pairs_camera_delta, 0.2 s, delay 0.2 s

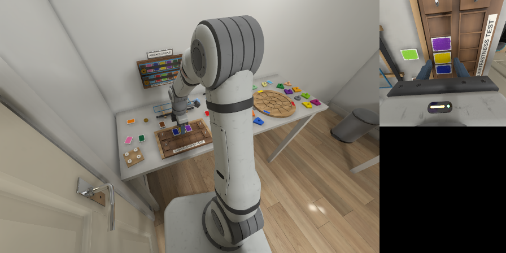R -49 7 764, 0 65 76, 37 71 -60, 55. Base. Camera 1444, 0 -66 -75

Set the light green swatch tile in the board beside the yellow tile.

position x=-11 y=-66 z=+13 rotation rx=+0.1 ry=-0.4 rz=-0.3
